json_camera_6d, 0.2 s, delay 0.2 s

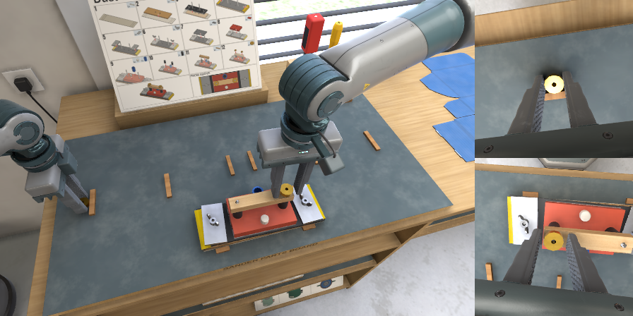R 101 63 589, 0 61 79, -98 14 -10, 37. L -369 103 675, 0 61 79, -26 -76 59, 27. Base. Camera 632, 0 -61 -79
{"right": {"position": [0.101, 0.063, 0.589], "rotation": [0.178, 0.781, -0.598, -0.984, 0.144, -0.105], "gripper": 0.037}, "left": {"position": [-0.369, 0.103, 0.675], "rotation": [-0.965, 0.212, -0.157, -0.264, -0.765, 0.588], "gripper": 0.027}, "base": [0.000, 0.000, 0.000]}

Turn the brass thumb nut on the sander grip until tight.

{"right": {"position": [0.101, 0.063, 0.589], "rotation": [0.942, 0.265, -0.204, -0.334, 0.750, -0.571], "gripper": 0.037}, "left": {"position": [-0.369, 0.104, 0.674], "rotation": [-0.964, 0.212, -0.157, -0.264, -0.764, 0.588], "gripper": 0.015}, "base": [0.000, 0.000, 0.000]}
